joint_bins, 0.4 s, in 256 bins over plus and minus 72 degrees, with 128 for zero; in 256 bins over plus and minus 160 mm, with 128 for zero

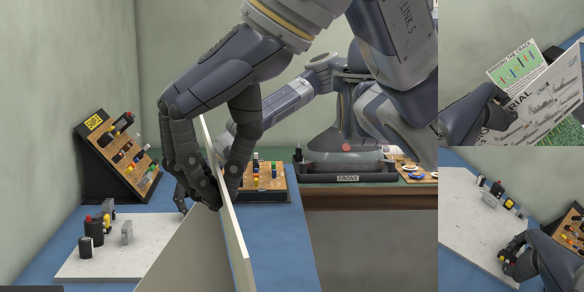R joints 51 84 -112 101 43 -43 60, 527 -169 33, 6 1 -100, 97 25 6, 20, tips 15 27 125, 24 62 126, 6 63 125, -10 40 66, -21 39 59. L joints 104 102 -39 34 85 -110 -46, 170 716 377, -3 -10 -99, -97 -24 5, 0, tips 16 -39 124, 21 -52 125, 7 -50 124, -12 -48 121, -28 -50 109. Torso joints 534. Base. Camera 7 1209 531, 30 -93 -22, -95 -30 -3

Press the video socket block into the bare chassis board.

129 131 130 130 132 127 126 3 130 146 122 127 121 125 127 120 125 128 128 125 129 128 125 128 128 128 128 128 128 128 0 128 128 128 128 128 128 128 128 128 128 128 128 128 128 128 128 128 128 128
